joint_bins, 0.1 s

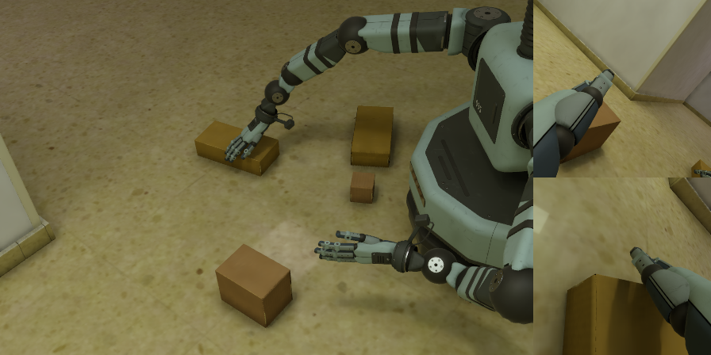R joints 90 20 -11 47 -27 -13 -19, 623 -361 46, -10 -4 -99, 96 25 -10, 25, tips 46 87 62, 22 120 81, 4 129 85, -15 122 80. L joints 73 59 38 125 -65 14 -42, 431 127 216, 34 -93 -8, -94 -35 3, 25, tips 47 -87 62, 22 -120 81, 4 -129 85, -15 -122 82. Torso joints 21. Camera 587 1029 1176, 1 -75 -66, -99 6 -8

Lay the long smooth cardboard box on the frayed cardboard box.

133 131 123 140 124 135 122 79 128 128 128 128 128 128 128 128 128 128 128 128 128 128 128 128 128 128 128 79 128 128 128 128 128 128 128 128 128 128 128 128 128
